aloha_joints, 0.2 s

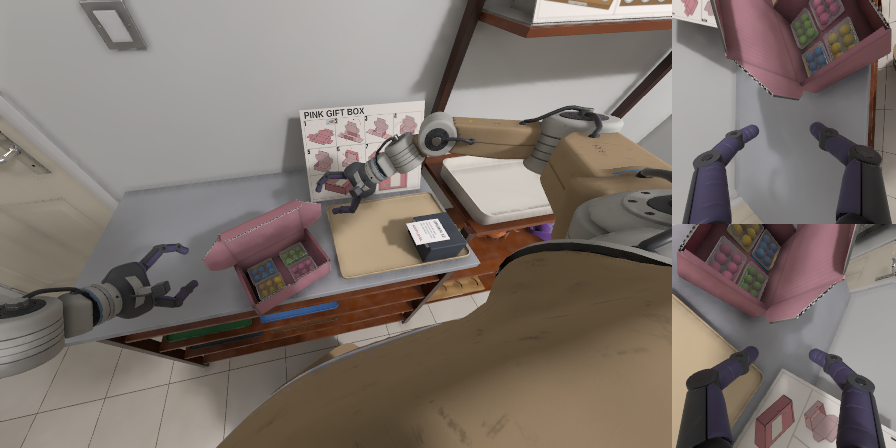R joints 66 65 -78 105 -37 1 94, 468 -254 150, 44 58 -69, 69 27 67, 59, tips 0 -38 146, 0 37 147. L joints 58 46 -69 117 -45 -30 111, 448 119 152, 51 -53 -68, -71 19 -68, 59, tips 0 39 146, 0 -37 147. Torso joints 556. Base. Head -32 52. Camera 82 -41 599, 53 -32 -79, -52 -85 0
[1.020, 0.805, -1.210, 2.050, -0.791, -0.529, 1.935, 0.47, 0.000, 0.039, 0.146, 0.000, -0.037, 0.147, 1.154, 1.133, -1.363, 1.835, -0.654, 0.023, 1.634, 0.47, 0.000, -0.038, 0.146, 0.000, 0.037, 0.147, 0.556, 0.000, 0.000, 0.000, -0.551, 0.901]

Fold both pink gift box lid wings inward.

[0.784, 0.853, -1.238, 2.200, -0.407, -0.795, 1.603, 0.47, 0.000, 0.038, 0.146, 0.000, -0.037, 0.147, 0.943, 1.253, -1.383, 2.025, -0.319, -0.154, 1.501, 0.47, 0.000, -0.037, 0.146, 0.000, 0.038, 0.147, 0.556, 0.000, 0.000, 0.000, -0.550, 0.901]
